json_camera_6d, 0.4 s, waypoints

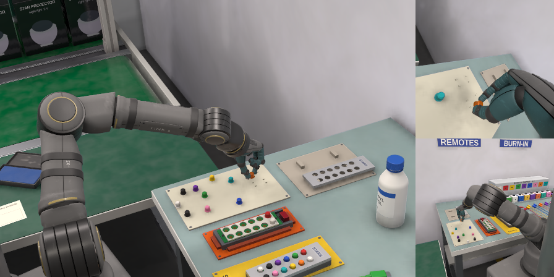R 100 79 1556, 9 83 55, 72 -44 53, 2, tips 13 29 104, 13 51 105, 6 37 60. Base. Camera 965, -8 -83 -55
{"arm": {"position": [0.100, 0.079, 1.556], "rotation": [-0.684, -0.353, 0.639, 0.724, -0.435, 0.534], "gripper": 0.002, "thumb": [0.013, 0.029, 0.104], "index": [0.013, 0.051, 0.105], "middle": [0.006, 0.037, 0.060]}, "base": [0.000, 0.000, 0.000]}

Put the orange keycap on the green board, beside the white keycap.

{"arm": {"position": [0.113, 0.127, 1.456], "rotation": [-0.889, -0.191, 0.415, 0.450, -0.529, 0.720], "gripper": 0.000, "thumb": [0.013, 0.031, 0.104], "index": [0.013, 0.050, 0.104], "middle": [0.006, 0.036, 0.060]}, "base": [0.000, 0.000, 0.000]}
